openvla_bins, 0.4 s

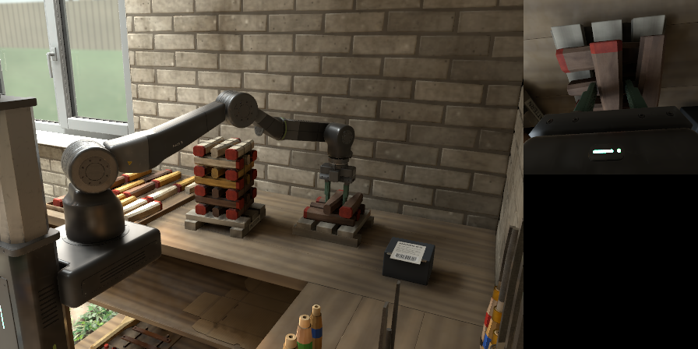R 252 87 1527, -1 96 29, 89 14 -43, 49. Base. Camera 625, 1 -96 -29

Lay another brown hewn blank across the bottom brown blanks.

128 120 126 128 128 128 126 128 128 128
